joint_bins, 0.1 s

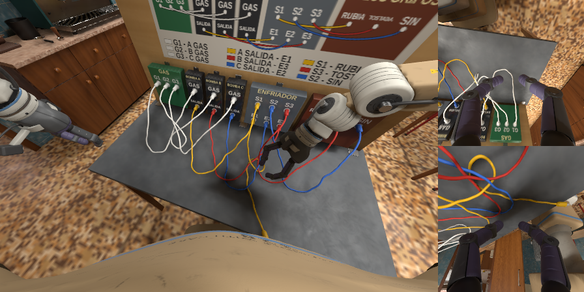R joints 110 42 -121 120 -42 18 -27, 311 -153 139, -14 46 -88, -96 -28 0, 26, tips 0 -22 146, 0 21 147. L joints 142 62 -123 130 -78 16 55, 340 362 241, 21 -4 -98, 17 99 0, 27, tips 0 22 146, 0 -22 146. Torso joints 527. Base. Head 0 54. Camera 92 0 567, 58 0 -81, 0 -100 0

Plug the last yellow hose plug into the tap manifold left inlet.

127 120 126 128 126 133 109 53 128 128 128 128 128 128 128 128 128 128 128 127 128 55 128 128 128 128 128 128 129 128 128 128 128 128
